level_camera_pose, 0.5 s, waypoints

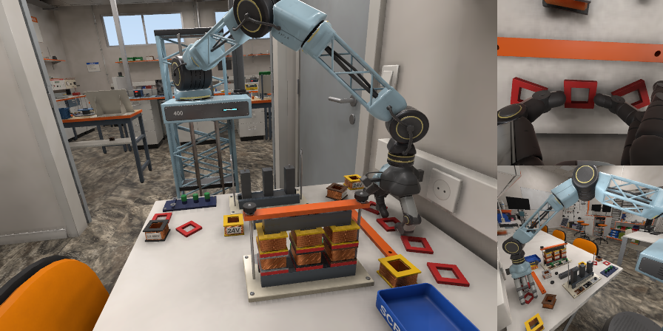R 376 420 633, 1 100 1, -8 0 100, 46, tips 0 -36 159, 30 124 157, 0 33 161, -30 124 157. Camera 430, -2 34 94, 100 6 0
R594605408501600501492500600046t500500500i500500500m500500500r500500500

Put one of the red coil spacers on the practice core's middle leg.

R591596410501600501504499600031t500502499i500488509m500497499r500488509
